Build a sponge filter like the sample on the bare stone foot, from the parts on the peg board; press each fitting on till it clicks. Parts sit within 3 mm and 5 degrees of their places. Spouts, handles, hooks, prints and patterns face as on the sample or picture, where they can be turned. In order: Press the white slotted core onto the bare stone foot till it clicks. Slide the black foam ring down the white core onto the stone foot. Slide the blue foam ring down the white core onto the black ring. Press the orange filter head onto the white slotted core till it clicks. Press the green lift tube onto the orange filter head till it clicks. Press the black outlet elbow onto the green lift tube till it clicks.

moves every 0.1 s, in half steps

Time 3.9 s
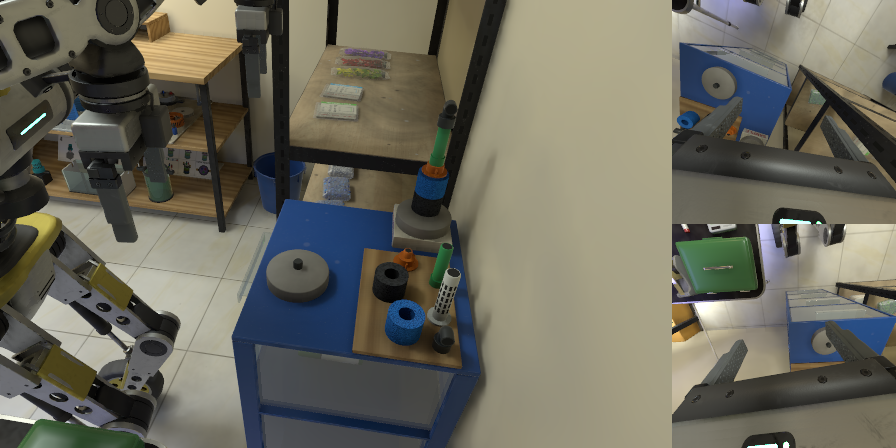C539 R449584350500600500495500600110e409542291 L470576436500600500495500600110e421539485

hold
L483502497
L455506493
L427508489
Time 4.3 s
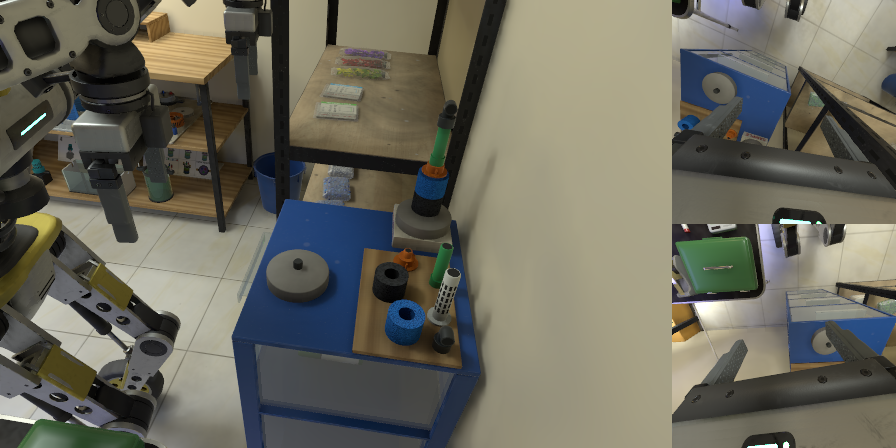C539 R449584350500600500495500600110e409542291 L464577435500600500495500600110e419539488

L413508487
L408510486e464488529
L407510484e463486525
L407510484e467488522
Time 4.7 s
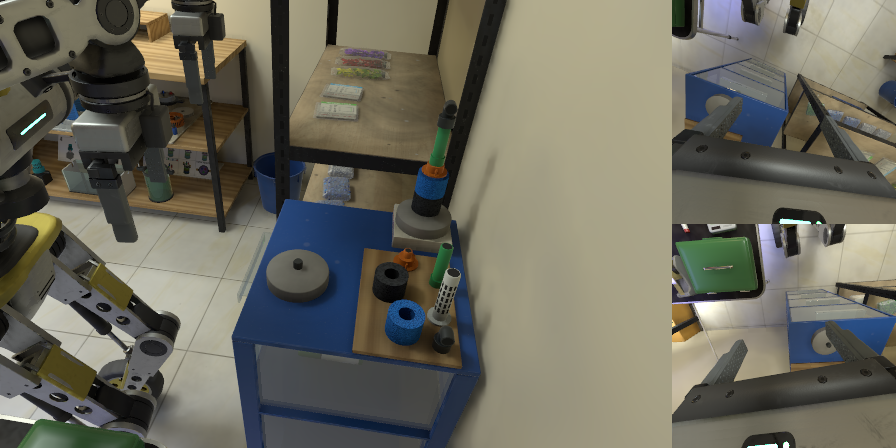C539 R449584350500600500495500600110e409542291 L444579432501600500495500600110e412537494

L407510484e469490518
L415510486e473492515
L430508489e479492508
L455504493
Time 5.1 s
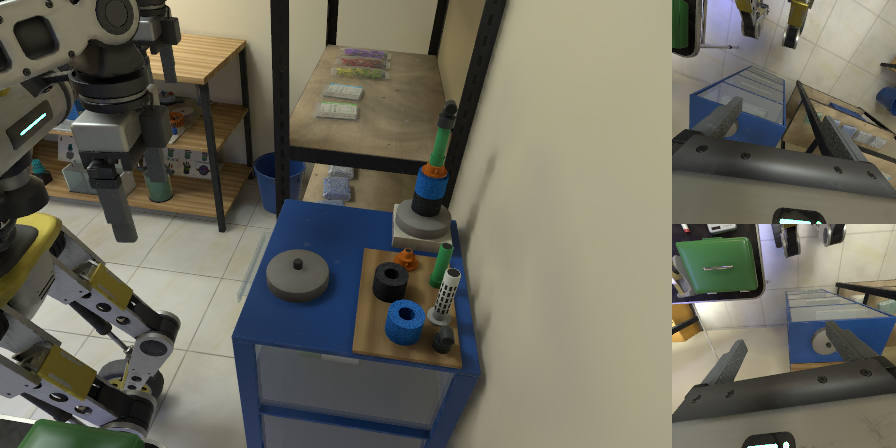C539 R449584350500600500495500600110e409542291 L427581429501600500495500600110e406535497

L480502497
hold
hold
hold
B504500505
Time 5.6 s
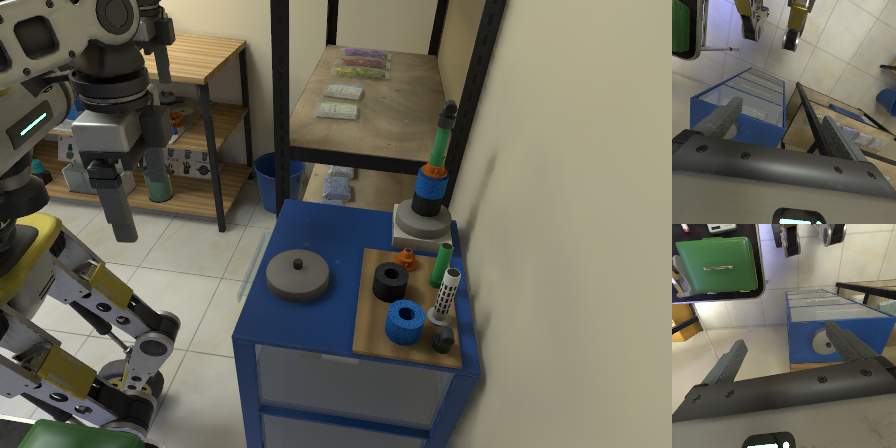C539 R449584350500600500495500600110e409542291 L426581429500600500495500600110e405535498

B513500519
B526501537
R505502504 B537502553
B544502562
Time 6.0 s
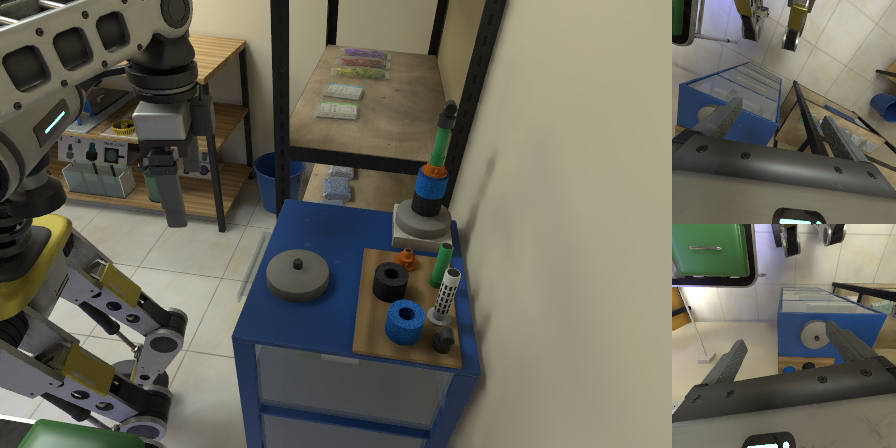C539 R463584360500600500485500599110e429542298 L432581436500600500485500599110e405535502

B545502564
L498500501 B541502559
B534502549
B523501533
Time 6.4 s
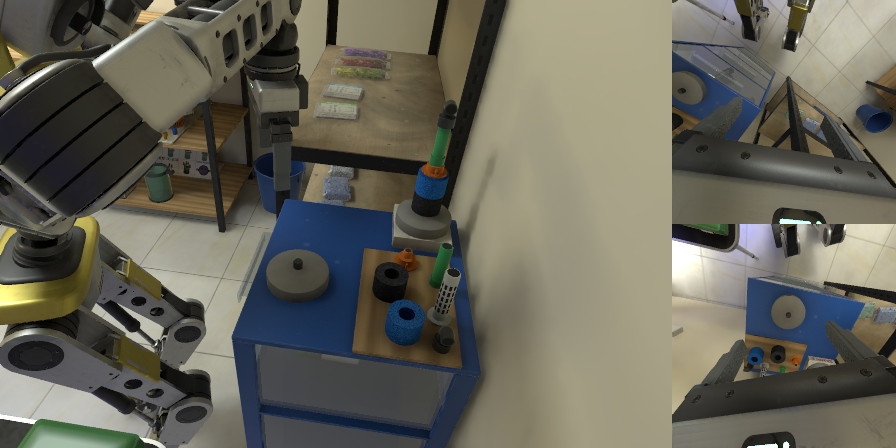C539 R486584381500600500468500595110e463542314 L443581451500600500468500595110e403535511

B510501515
R496498495 L499498496
L498498497
hold
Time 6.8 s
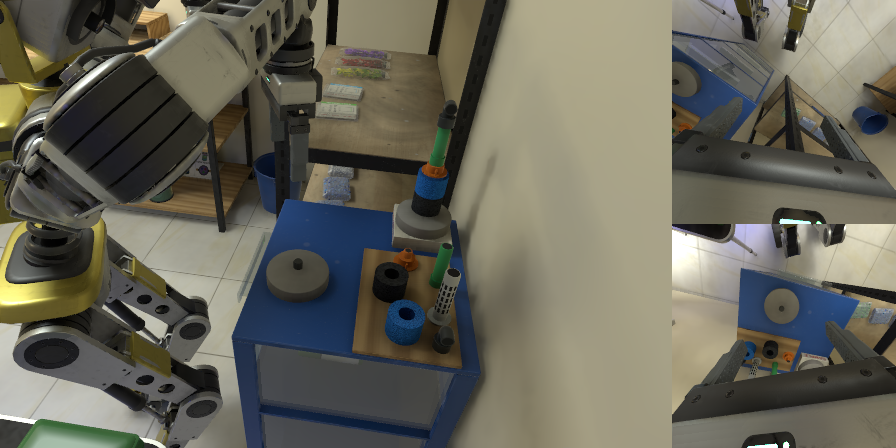C539 R488584384500600500466500594110e467542317 L443581453500600500466500594110e403535512

hold
hold
hold
R530514490500506500493
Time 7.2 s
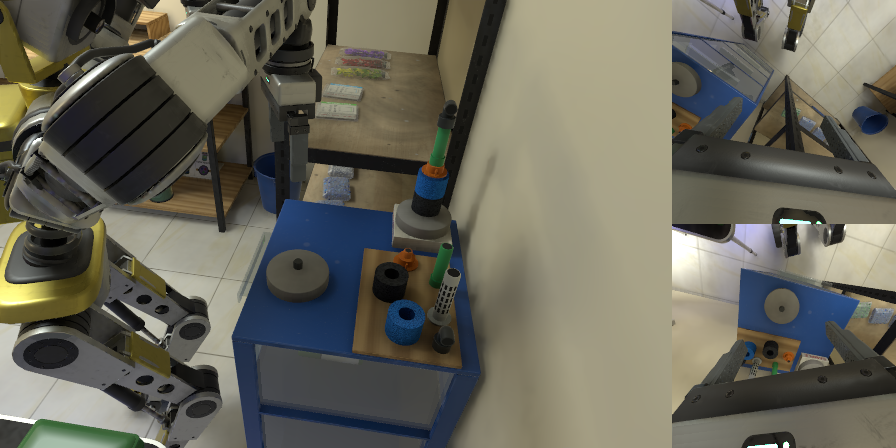C539 R489584384500600500466500594107e467542316 L443581453500600500466500594110e403535512

R562528479500512500482
R584538473500518500500
R590542471500522500490
R592544469500522500500e518518507
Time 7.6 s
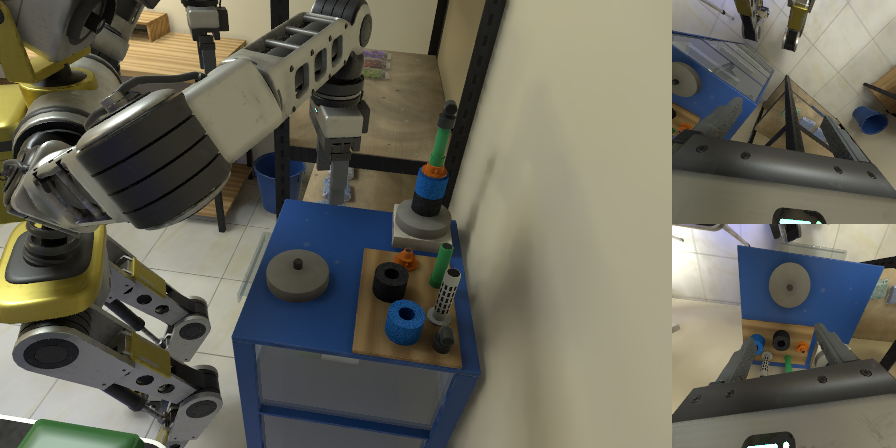C539 R507593378499600500480500598082e471547316 L443581453500600500466500594110e403535512

R593544468500522500490e518514511
R595542470499520498500
R595542470500520497491
R595544470500522497500
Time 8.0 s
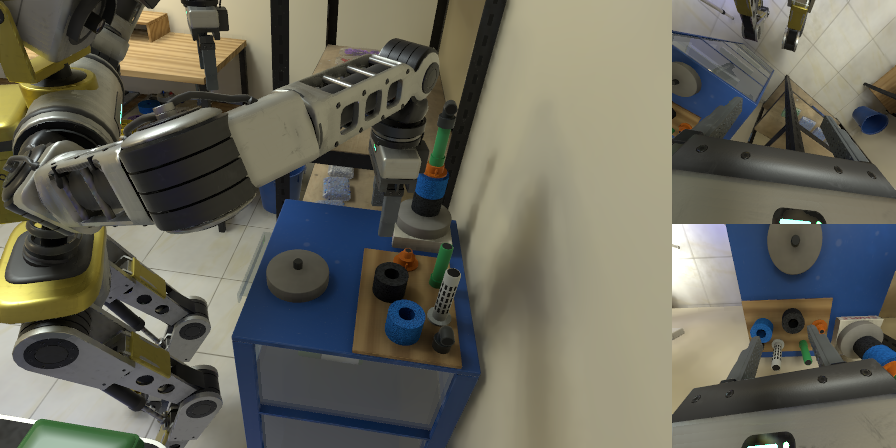C539 R527602371499600500495500600063e476551319 L443581453500600500466500594110e403535512

R595544470499522498490
R596542472499520498500
R594540473502520499493
R581536475502518499500
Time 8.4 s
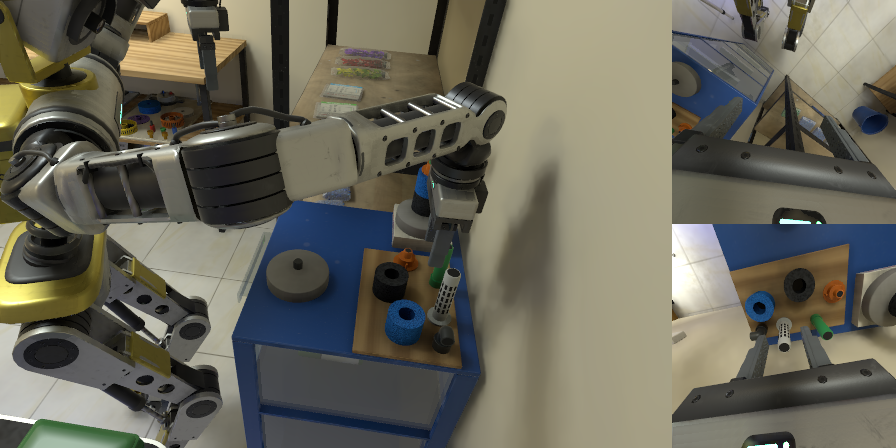C539 R547611365499600500511500599046e484557328 L443581453500600500466500594110e403535512

R565530480499514498500
R537516490499508498500
hold
hold
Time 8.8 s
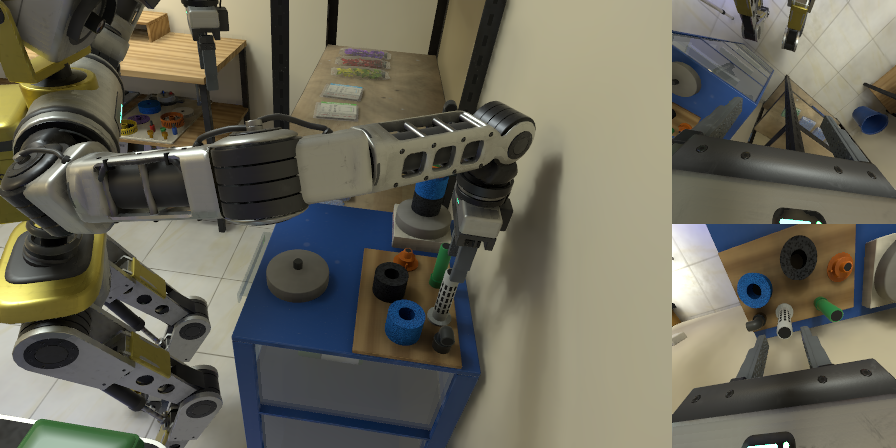C539 R553614363500600500516500599046e488561334 L443581453500600500466500594110e403535512

hold
R501530502
R501558502
R502568499
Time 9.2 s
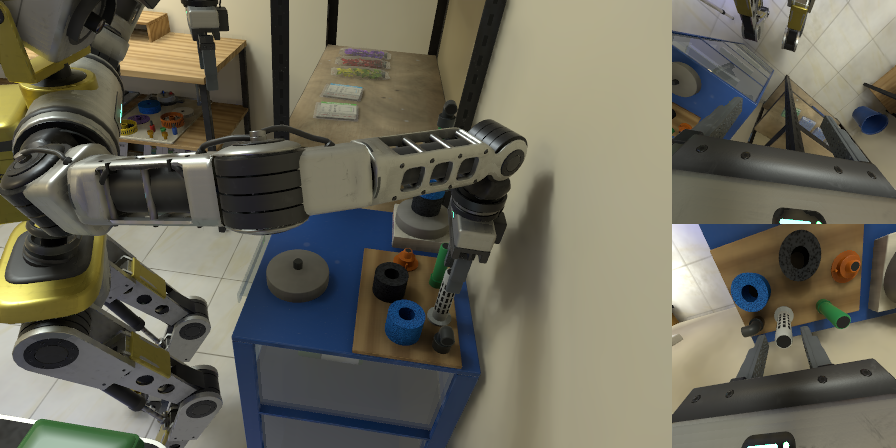C539 R553622363500600500515500599046e488563333 L443581453500600500466500594110e403535512

R502560499
R500538500
R500518500
hold
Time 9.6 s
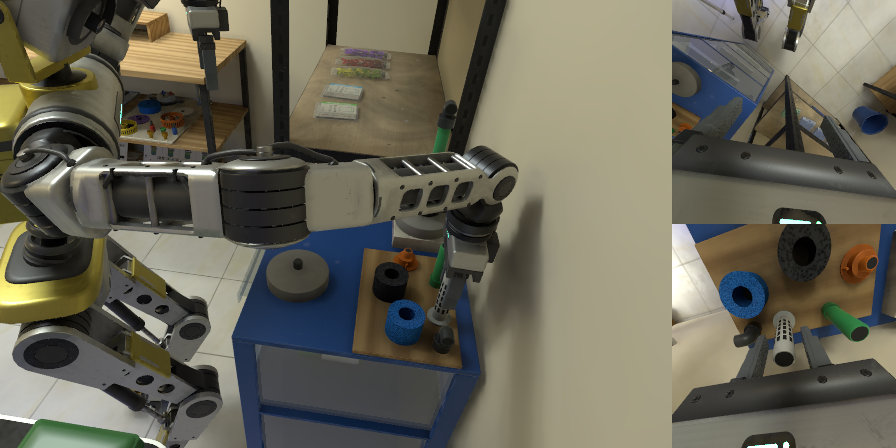C539 R554629363500600500516500599046e489567332 L443581453500600500466500594110e403535512

hold
R500498500500500500460
R498498501500500500460
R498500501500500500460
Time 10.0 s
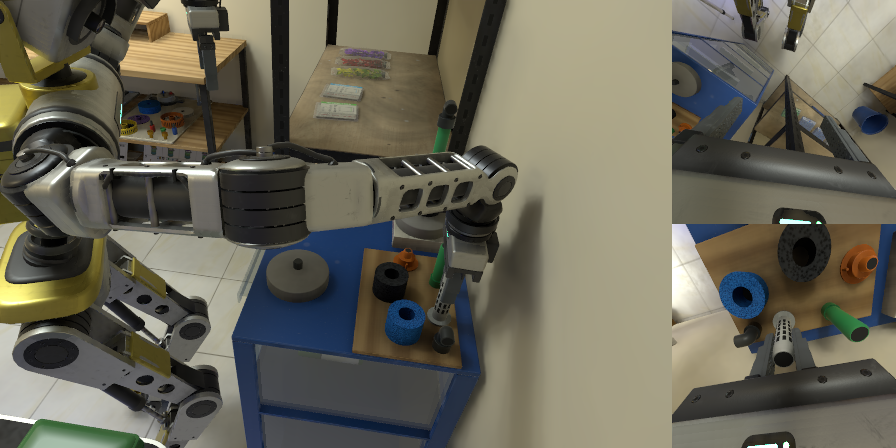C539 R553629363500600500516500599023e489566332 L443581453500600500466500594110e403535512

R500500500500500500477
R500496500
R498470501
R492438503
R470420510
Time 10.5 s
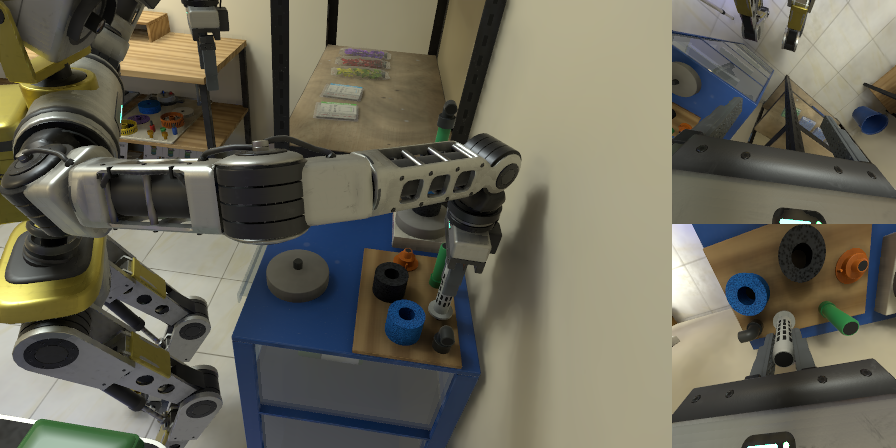C539 R553623363500600500516500599023e488564332 L444581453500600500466500594110e403535512

R443424517
R419452525
R402482532
R395502536
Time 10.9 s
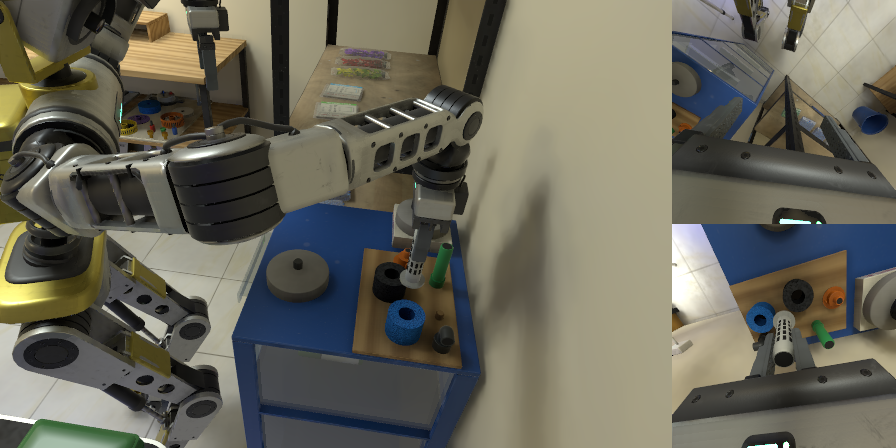C539 R537612368501600499515500599023e481557322 L443581453500600500466500594110e403535512

R392508535
R392510535e473492467
R392510535e478490477
R393510537e484492482
